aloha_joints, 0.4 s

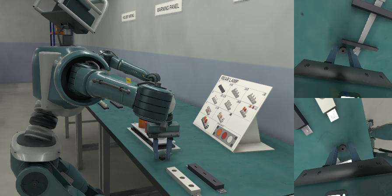R joints 78 71 -93 133 -103 82 -16, 319 -260 17, 0 0 -100, -98 20 0, 35. L joints 98 45 -114 91 -85 71 -44, 500 253 18, 0 0 -100, 100 3 0, 35. Torso joints 302. Base. Camera -113 -1164 419, 37 91 -19, 93 -37 2
[1.706, 0.788, -1.991, 1.592, -1.481, 1.247, -0.768, 0.32, 1.358, 1.238, -1.621, 2.319, -1.793, 1.437, -0.272, 0.32, 0.302, 0.000, 0.000, 0.000]

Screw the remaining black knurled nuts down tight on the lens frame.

[1.699, 0.786, -1.994, 1.589, -1.485, 1.240, -0.769, 0.14, 1.359, 1.239, -1.633, 2.315, -1.801, 1.427, -0.274, 0.15, 0.302, 0.000, 0.000, 0.000]
